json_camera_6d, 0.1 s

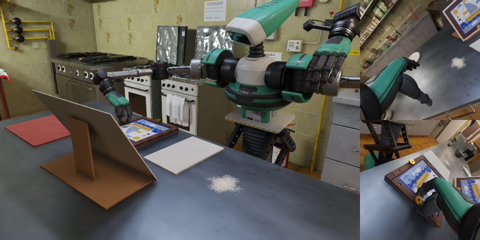R -261 -2 1258, 3 94 33, 87 14 -48, 21, tips 14 28 125, 24 64 126, 7 64 126, -10 40 66, -21 39 60. L 376 -95 737, -10 97 22, 68 -10 72, 96, tips 15 12 123, 21 -106 124, 4 -106 125, -13 -107 122, -28 -104 102. Base. Camera 468, -1 -94 -34
{"right": {"position": [-0.261, -0.002, 1.258], "rotation": [0.500, -0.304, 0.811, 0.865, 0.139, -0.481], "gripper": 0.021, "thumb": [0.014, 0.028, 0.125], "index": [0.024, 0.064, 0.126], "middle": [0.007, 0.064, 0.126], "ring": [-0.010, 0.040, 0.066], "little": [-0.021, 0.039, 0.060]}, "left": {"position": [0.376, -0.095, 0.737], "rotation": [-0.725, -0.224, 0.652, 0.682, -0.099, 0.724], "gripper": 0.096, "thumb": [0.015, 0.012, 0.123], "index": [0.021, -0.106, 0.124], "middle": [0.004, -0.106, 0.125], "ring": [-0.013, -0.107, 0.122], "little": [-0.028, -0.104, 0.102]}, "base": [0.000, 0.000, 0.000]}

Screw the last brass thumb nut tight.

{"right": {"position": [-0.260, -0.003, 1.260], "rotation": [0.813, -0.205, 0.544, 0.581, 0.251, -0.774], "gripper": 0.003, "thumb": [0.017, 0.053, 0.115], "index": [0.022, 0.054, 0.122], "middle": [0.006, 0.054, 0.120], "ring": [-0.010, 0.040, 0.063], "little": [-0.021, 0.039, 0.058]}, "left": {"position": [0.376, -0.096, 0.737], "rotation": [-0.725, -0.223, 0.652, 0.682, -0.098, 0.725], "gripper": 0.096, "thumb": [0.015, 0.012, 0.123], "index": [0.021, -0.106, 0.124], "middle": [0.004, -0.106, 0.125], "ring": [-0.013, -0.107, 0.122], "little": [-0.028, -0.104, 0.102]}, "base": [0.000, 0.000, 0.000]}
